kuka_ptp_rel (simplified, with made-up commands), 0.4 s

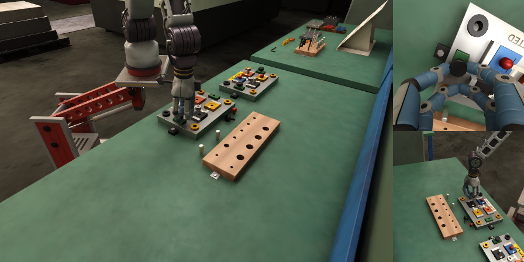R joints 61 27 120 0 33 -142, 503 -408 58, 0 1 -100, 18 98 1, 21, tips 18 -18 146, 18 18 146, -18 5 142, -18 -5 142. Torso joints 414. Base. Camera 553 -1070 503, -1 79 -61, 100 3 2

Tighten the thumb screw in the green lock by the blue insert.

PTP_REL {A1 1.52, A2 0.55, A3 -1.02, A4 -0.14, A5 0.57, A6 46.53}
GRIP(5.1)
SET_thumb({thumb_x 0.4, thumb_y 9.9, thumb_z -8.7})
SET_index({index_x 0.0, index_y -12.0, index_z -14.8})
SET_middle({middle_x 0.0, middle_y -10.0, middle_z -9.7})
SET_ring({ring_x 0.0, ring_y 10.1, ring_z -9.7})
